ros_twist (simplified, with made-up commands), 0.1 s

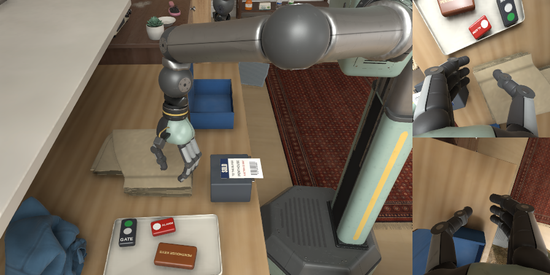R 496 -285 136, 9 -34 -94, -90 -43 7, 33, tips 0 -26 145, 23 24 147, 0 24 146, -23 24 147. L 549 388 127, 5 21 -98, 96 -30 -2, 44, tips 0 32 145, 23 -30 147, 0 -30 147, -23 -30 147. Base. Camera 387 973 721, 10 -76 -64, -99 -12 -1

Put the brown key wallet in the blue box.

right_twist: {linear: {x: -0.009, y: 0.001, z: 0.005}, angular: {x: 0.11, y: 0.12, z: -0.68}}
right_gripper: {position: 0.033}
right_thumb: {thumb_x: 0.000, thumb_y: 0.000, thumb_z: 0.000}
right_index: {index_x: 0.000, index_y: 0.000, index_z: 0.000}
right_middle: {middle_x: 0.000, middle_y: 0.000, middle_z: 0.000}
right_ring: {ring_x: 0.000, ring_y: 0.000, ring_z: 0.000}
left_twist: {linear: {x: 0.000, y: 0.062, z: -0.006}, angular: {x: -0.15, y: 0.03, z: 0.73}}
left_gripper: {position: 0.046}
left_thumb: {thumb_x: 0.000, thumb_y: 0.000, thumb_z: 0.000}
left_index: {index_x: 0.000, index_y: 0.000, index_z: 0.000}
left_middle: {middle_x: 0.000, middle_y: 0.000, middle_z: 0.000}
left_ring: {ring_x: 0.000, ring_y: 0.000, ring_z: 0.000}
cmd_vel: {linear: {x: 0.000, y: 0.000}, angular: {z: 0.00}}
